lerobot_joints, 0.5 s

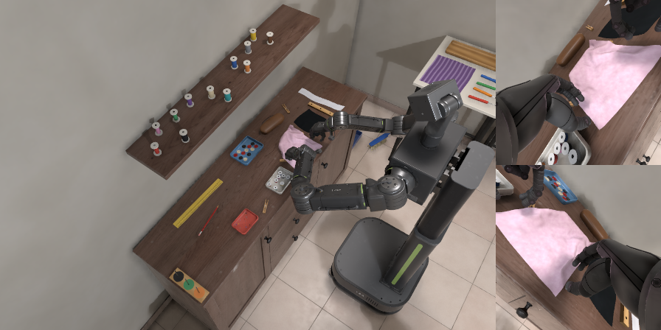R joints 23 20 -36 101 11 -76 32, 533 -104 278, 0 0 -100, 99 13 0, 28, tips 13 19 104, 20 60 105, 5 60 105, -8 34 55, -18 33 50. L joints 70 32 -99 93 37 -48 61, 553 66 275, 0 -1 -100, -93 37 0, 28, tips 13 -19 104, 20 -59 105, 5 -60 105, -8 -34 55, -18 -33 50. Torso joints 770. Base. Camera -22 1014 1903, 38 -41 -83, -79 -60 -7
{"right_j1.pos": 23.3, "right_j2.pos": 20.2, "right_j3.pos": -36.2, "right_j4.pos": 101.3, "right_j5.pos": 11.4, "right_j6.pos": -75.8, "right_j7.pos": 31.7, "right_grip.pos": 35, "right_thumb_x.pos": 12.6, "right_thumb_y.pos": 18.8, "right_thumb_z.pos": 104.4, "right_index_x.pos": 20.1, "right_index_y.pos": 59.6, "right_index_z.pos": 105.3, "right_middle_x.pos": 5.5, "right_middle_y.pos": 60.1, "right_middle_z.pos": 105.1, "right_ring_x.pos": -8.4, "right_ring_y.pos": 34.0, "right_ring_z.pos": 55.2, "right_little_x.pos": -18.0, "right_little_y.pos": 32.9, "right_little_z.pos": 50.1, "left_j1.pos": 69.5, "left_j2.pos": 32.5, "left_j3.pos": -98.9, "left_j4.pos": 93.0, "left_j5.pos": 37.0, "left_j6.pos": -47.7, "left_j7.pos": 61.0, "left_grip.pos": 35, "left_thumb_x.pos": 12.6, "left_thumb_y.pos": -19.2, "left_thumb_z.pos": 104.2, "left_index_x.pos": 20.1, "left_index_y.pos": -59.3, "left_index_z.pos": 105.0, "left_middle_x.pos": 5.2, "left_middle_y.pos": -60.0, "left_middle_z.pos": 104.8, "left_ring_x.pos": -8.3, "left_ring_y.pos": -34.1, "left_ring_z.pos": 55.3, "left_little_x.pos": -17.6, "left_little_y.pos": -32.5, "left_little_z.pos": 49.8, "t1.pos": 769.9, "forward.pos": 0.0, "left.pos": 0.0, "turn_left.pos": 0.0}

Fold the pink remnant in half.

{"right_j1.pos": 20.2, "right_j2.pos": 19.8, "right_j3.pos": -37.4, "right_j4.pos": 96.3, "right_j5.pos": 8.9, "right_j6.pos": -67.6, "right_j7.pos": 31.7, "right_grip.pos": 36, "right_thumb_x.pos": 12.6, "right_thumb_y.pos": 18.9, "right_thumb_z.pos": 104.4, "right_index_x.pos": 20.0, "right_index_y.pos": 60.5, "right_index_z.pos": 104.9, "right_middle_x.pos": 5.3, "right_middle_y.pos": 60.9, "right_middle_z.pos": 104.9, "right_ring_x.pos": -8.4, "right_ring_y.pos": 34.0, "right_ring_z.pos": 55.4, "right_little_x.pos": -17.6, "right_little_y.pos": 32.8, "right_little_z.pos": 49.7, "left_j1.pos": 64.9, "left_j2.pos": 30.2, "left_j3.pos": -99.2, "left_j4.pos": 87.3, "left_j5.pos": 32.7, "left_j6.pos": -43.8, "left_j7.pos": 61.1, "left_grip.pos": 35, "left_thumb_x.pos": 12.7, "left_thumb_y.pos": -19.2, "left_thumb_z.pos": 104.1, "left_index_x.pos": 20.1, "left_index_y.pos": -58.5, "left_index_z.pos": 105.0, "left_middle_x.pos": 6.0, "left_middle_y.pos": -59.7, "left_middle_z.pos": 105.0, "left_ring_x.pos": -8.4, "left_ring_y.pos": -34.1, "left_ring_z.pos": 55.3, "left_little_x.pos": -18.2, "left_little_y.pos": -32.4, "left_little_z.pos": 50.0, "t1.pos": 770.0, "forward.pos": 0.1, "left.pos": -0.1, "turn_left.pos": 0.0}
